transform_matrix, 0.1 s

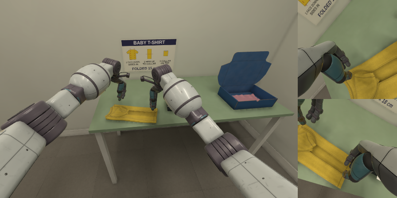R 887 -90 862, -33 12 -94, 94 -8 -34, 18, tips 22 39 153, 30 77 154, 6 77 154. L 998 123 872, -24 13 -96, -94 22 26, 18, tips 21 -39 153, 30 -77 154, 6 -77 155. Base. Head -5 35. Camera 233 -7 1381, 82 -7 -57, -9 -100 0
right matrix: 0.117 0.936 -0.331 0.887 0.989 -0.081 0.122 -0.090 0.088 -0.342 -0.936 0.862; gripper: 0.018; thumb: 0.022 0.039 0.153; index: 0.030 0.077 0.154; middle: 0.006 0.077 0.154
left matrix: -0.245 -0.940 -0.236 0.998 -0.967 0.219 0.130 0.123 -0.070 0.260 -0.963 0.872; gripper: 0.018; thumb: 0.021 -0.039 0.153; index: 0.030 -0.077 0.154; middle: 0.006 -0.077 0.155
base: 0.000 0.000 0.000
head: -0.088 0.609

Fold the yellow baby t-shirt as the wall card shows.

right matrix: 0.117 0.936 -0.332 0.885 0.989 -0.081 0.123 -0.090 0.088 -0.343 -0.935 0.862
left matrix: -0.245 -0.940 -0.236 0.997 -0.967 0.219 0.130 0.122 -0.071 0.260 -0.963 0.872
